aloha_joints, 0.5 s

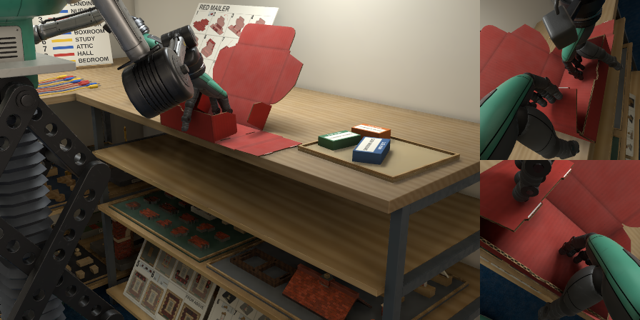R joints 22 19 -49 101 7 -82 49, 420 -32 846, -18 0 -98, 98 2 -18, 90, tips 15 -4 125, 21 98 125, 4 103 124, -12 98 122, -28 98 106. L joints 10 37 -24 115 52 -62 -20, 421 107 924, 8 -10 -99, -60 79 -12, 70, tips 15 -4 124, 20 -87 125, 4 -90 125, -13 -90 121, -27 -90 109. Torso joints 361. Base. Camera -379 -1084 1205, 62 71 -32, 75 -66 -1
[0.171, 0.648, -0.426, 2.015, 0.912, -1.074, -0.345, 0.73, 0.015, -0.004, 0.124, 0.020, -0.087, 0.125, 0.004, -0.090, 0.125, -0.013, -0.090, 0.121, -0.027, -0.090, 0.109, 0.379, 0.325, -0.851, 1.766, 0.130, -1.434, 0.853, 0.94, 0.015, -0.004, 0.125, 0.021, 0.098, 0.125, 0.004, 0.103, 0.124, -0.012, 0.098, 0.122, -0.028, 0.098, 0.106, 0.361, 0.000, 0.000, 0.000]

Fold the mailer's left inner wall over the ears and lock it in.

[-0.077, 0.501, -0.418, 2.183, 0.282, -0.989, 0.177, 0.74, 0.015, -0.004, 0.124, 0.021, -0.092, 0.125, 0.004, -0.090, 0.125, -0.013, -0.091, 0.121, -0.027, -0.091, 0.109, 0.376, 0.321, -0.850, 1.747, 0.152, -1.442, 0.846, 0.75, 0.015, -0.004, 0.125, 0.021, 0.099, 0.125, 0.004, 0.087, 0.127, -0.012, 0.098, 0.122, -0.027, 0.099, 0.105, 0.360, 0.000, 0.000, 0.000]
